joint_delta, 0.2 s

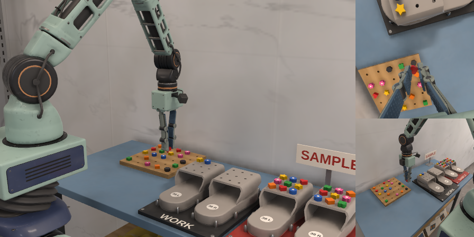R joints 20 37 20 109 -20 37 102, 494 -34 118, -1 0 -100, -100 -1 1, 18. Torso joints 418. Base. Camera -497 -849 536, 76 60 -25, 61 -79 -1

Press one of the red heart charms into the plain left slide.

R563496502487502517435491 B500500500
